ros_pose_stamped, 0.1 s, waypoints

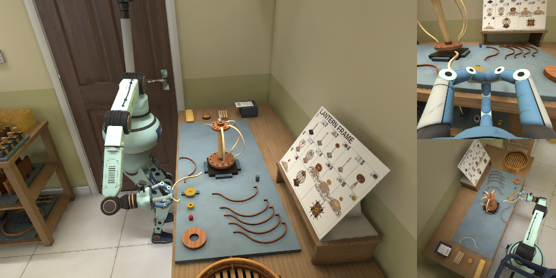R 193 -582 65, 99 14 -1, 12 -85 -52, 4, tips 0 -9 131, 6 2 131, -13 7 132. Base. Camera 314 -1455 851, 4 85 -52, 100 -7 -5
pose: {position: {x: 0.1934, y: -0.5824, z: 0.0651}, orientation: {x: -0.694, y: 0.143, z: -0.664, w: 0.237}}
gripper: {position: 0.0041}
thumb: {thumb_x: 0.0000, thumb_y: -0.0093, thumb_z: 0.1307}
index: {index_x: 0.0061, index_y: 0.0016, index_z: 0.1313}
middle: {middle_x: -0.0130, middle_y: 0.0066, middle_z: 0.1323}
base: {forward: 0.0000, left: 0.0000, turn_left: 0.000}

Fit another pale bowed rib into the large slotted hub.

pose: {position: {x: 0.2010, y: -0.5447, z: 0.1137}, orientation: {x: -0.707, y: 0.236, z: -0.640, w: 0.189}}
gripper: {position: 0.0000}
thumb: {thumb_x: 0.0000, thumb_y: -0.0054, thumb_z: 0.1282}
index: {index_x: -0.0014, index_y: -0.0005, index_z: 0.1259}
middle: {middle_x: -0.0040, middle_y: 0.0021, middle_z: 0.1264}
base: {forward: 0.0000, left: -0.0004, turn_left: 0.000}
